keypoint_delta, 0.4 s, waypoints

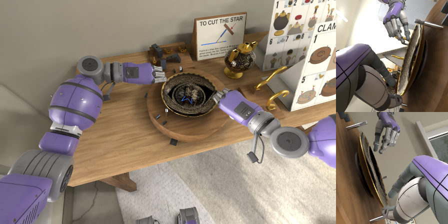R 175 412 304, -4 64 77, -79 -49 37, 9, tips 15 30 124, 16 64 126, 6 43 72, -10 40 66. L -27 406 392, 59 63 51, -81 45 38, 9, tips 15 -30 125, 15 -63 125, 7 -43 74, -10 -40 66. Base. Head -10 58. Camera 509, 0 85 53, 100 0 0

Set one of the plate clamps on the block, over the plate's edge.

R513464527464540447481536464t500500500i500500500m500500502r500500499 L411479449429521515443519536t500500499i500499499m500500500r500499499 B500500500 E500500
